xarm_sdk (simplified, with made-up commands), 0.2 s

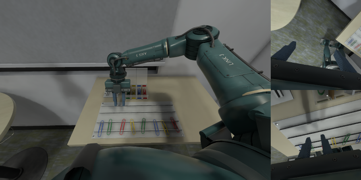R 418 -74 57, -32 13 -94, -37 -93 0, 28. L 389 395 374, 0 0 -100, 0 -100 0, 110. Base. Head -22 44. Camera 105 -31 445, 67 -27 -69, -38 -93 0
right.set_servo_cartesian([417.7, -73.9, 57.2, -179.7, 20.4, -21.6])
right.set_gripper_position(219)
left.set_servo_cartesian([389.5, 394.8, 373.8, -180.0, 0.0, 0.1])
left.set_gripper_position(850)
base.move(0.0, 0.0, 0.0)
head.move(-22.3, 44.0)

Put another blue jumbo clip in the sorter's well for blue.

right.set_servo_cartesian([396.3, -30.1, 50.5, -179.7, 27.2, -21.5])
left.set_servo_cartesian([389.4, 394.8, 373.8, -180.0, 0.0, 0.1])
base.move(0.0, 0.1, 0.0)
head.move(-22.1, 44.0)
